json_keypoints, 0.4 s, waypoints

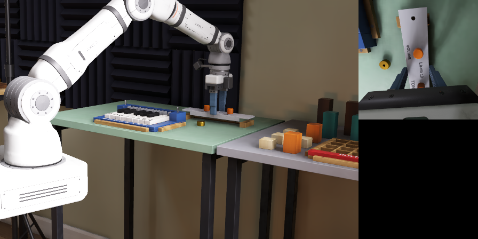R 724 -13 821, -1 0 -100, 96 29 -1, 51. Base. Camera -552 -1255 1119, 65 73 -18, 75 -66 3
{"arm": {"points": [724.9, -13.1, 940.9, 690.1, -23.7, 821.2, 758.3, -3.1, 820.7]}, "base": [0.0, 0.0, 0.000]}

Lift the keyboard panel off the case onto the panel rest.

{"arm": {"points": [723.8, -13.5, 928.8, 683.2, -25.7, 809.0, 762.8, -1.7, 808.5]}}
